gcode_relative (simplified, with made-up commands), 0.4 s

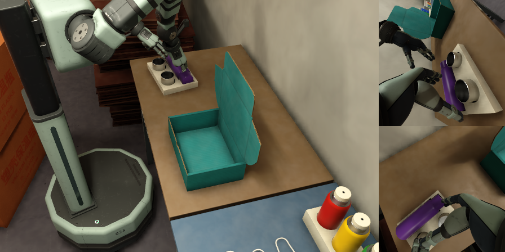R 429 -47 884, 29 75 -60, 17 -66 -74, 81, tips 13 -11 103, 20 89 104, 5 90 106, -8 34 56. L 391 80 847, 43 9 -90, -33 94 -6, 81, tips 12 9 104, 18 -89 104, 3 -89 106, -10 -89 102. Base. Camera -126 -1094 1673, 36 61 -71, 87 -50 1

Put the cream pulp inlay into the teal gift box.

T2 G91 G1 X6.2 Y0.8 Z7.7 A-8.0 B11.1 C19.0 S80.6
